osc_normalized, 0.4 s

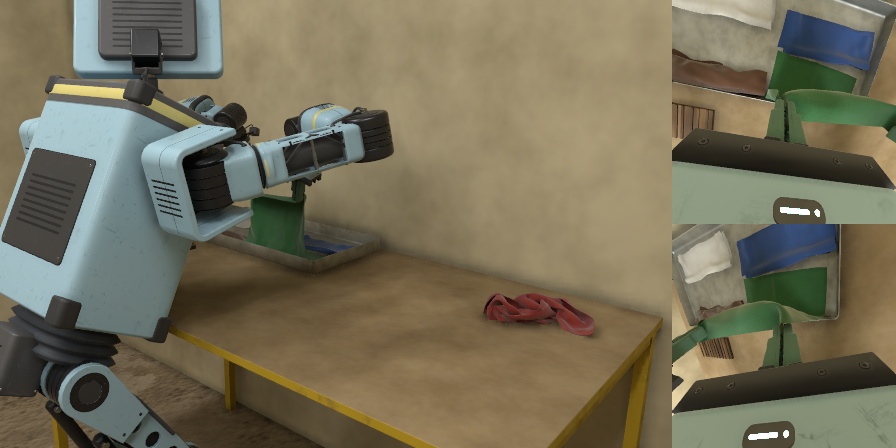R 524 -31 1002, 26 34 -90, 10 -94 -33, 2. L 527 149 1003, 34 -1 -94, 0 -100 1, 3. Base. Camera -667 -1180 1366, 74 63 -26, 65 -76 1

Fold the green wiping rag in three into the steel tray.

[0.081, -0.009, -0.081, 0.000, 0.000, 0.000, 1.00, 0.133, -0.005, -0.081, 0.000, 0.000, 0.000, 1.00, 0.000, 0.000, 0.000]
